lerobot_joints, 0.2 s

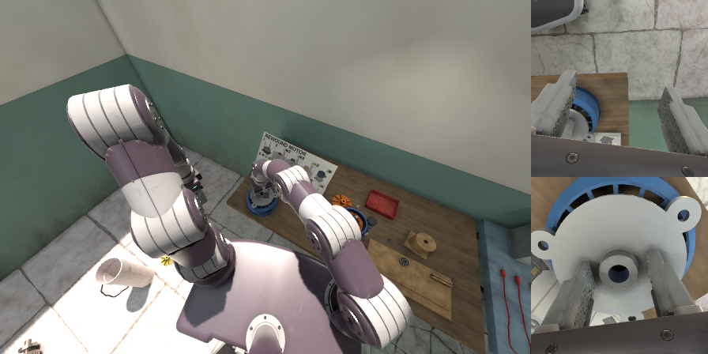R joints -42 72 16 47 0 44 1, 450 167 98, 0 0 -100, -67 75 0, 52. L joints 42 6 25 122 0 26 -71, 269 379 297, 1 0 -100, 47 88 0, 80. Torso joints 849. Base. Camera 11 22 914, 55 15 -82, 27 -96 0
{"right_j1.pos": -42.4, "right_j2.pos": 72.0, "right_j3.pos": 16.4, "right_j4.pos": 47.0, "right_j5.pos": -0.3, "right_j6.pos": 44.4, "right_j7.pos": 0.9, "right_grip.pos": 56, "left_j1.pos": 42.3, "left_j2.pos": 5.8, "left_j3.pos": 25.3, "left_j4.pos": 122.5, "left_j5.pos": 0.4, "left_j6.pos": 26.2, "left_j7.pos": -70.9, "left_grip.pos": 85, "t1.pos": 849.0, "forward.pos": 0.0, "left.pos": 0.0, "turn_left.pos": 0.0}

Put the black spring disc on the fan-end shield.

{"right_j1.pos": -42.5, "right_j2.pos": 70.3, "right_j3.pos": 16.9, "right_j4.pos": 48.3, "right_j5.pos": -0.3, "right_j6.pos": 44.4, "right_j7.pos": 0.9, "right_grip.pos": 56, "left_j1.pos": 42.3, "left_j2.pos": 5.7, "left_j3.pos": 25.3, "left_j4.pos": 122.5, "left_j5.pos": 0.5, "left_j6.pos": 26.1, "left_j7.pos": -70.9, "left_grip.pos": 85, "t1.pos": 849.1, "forward.pos": 0.0, "left.pos": 0.0, "turn_left.pos": 0.0}
